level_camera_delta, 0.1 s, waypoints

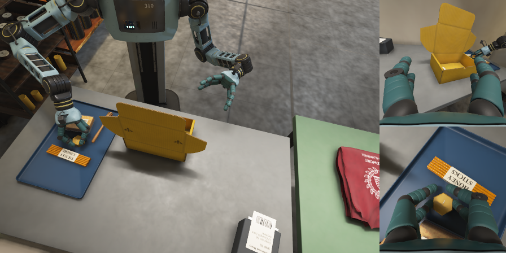R -370 770 390, 20 78 -59, -95 1 -31, 14, tips 19 -17 129, 19 13 128, -19 25 131, -19 -25 131. L 155 645 553, -62 7 -78, -78 -18 60, 112, tips 19 66 131, 19 -66 131, -19 -66 131, -19 66 131. Base. Camera 1603, 7 85 53, 100 -9 0

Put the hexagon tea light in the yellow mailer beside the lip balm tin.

R501451500500500500514t500495502i500509503m500496500r500504500 L500500500500500500500 B500500500
